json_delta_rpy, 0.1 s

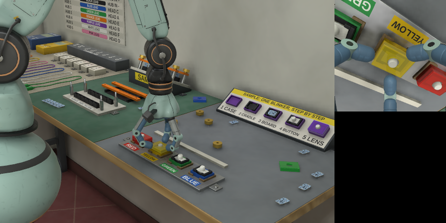R 290 -162 827, -1 -3 -100, -3 100 -3, 43, tips 0 -29 133, 26 15 133, -25 15 133. Base. Camera -369 -965 1327, 60 71 -36, 76 -65 0

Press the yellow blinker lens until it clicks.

{"arm": {"position": {"x": -0.6, "y": 1.2, "z": 0.7}, "grip": 0.26, "thumb": {"thumb_x": 0.0, "thumb_y": 2.0, "thumb_z": -1.0}, "index": {"index_x": -3.8, "index_y": -2.0, "index_z": -2.0}, "middle": {"middle_x": 3.0, "middle_y": -2.0, "middle_z": -2.0}}}
